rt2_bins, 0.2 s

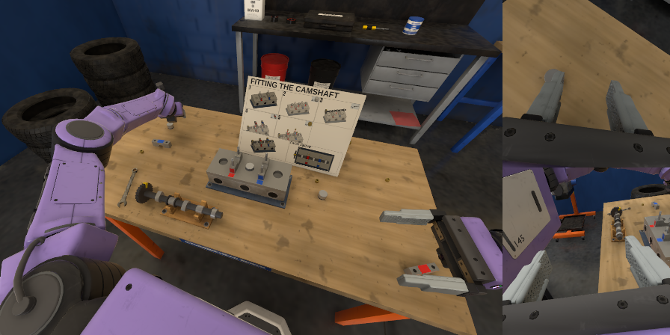R 322 -159 279, -23 96 -17, 97 23 1, 94. L 705 618 85, 59 36 -72, 52 -85 0, 55. Base. Head 21 50. Camera 125 28 618, 60 24 -76, 37 -93 0

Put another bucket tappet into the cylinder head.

0 128 128 128 128 128 128 0 128 128 128 128 128 128 107 158 129 141 128 128
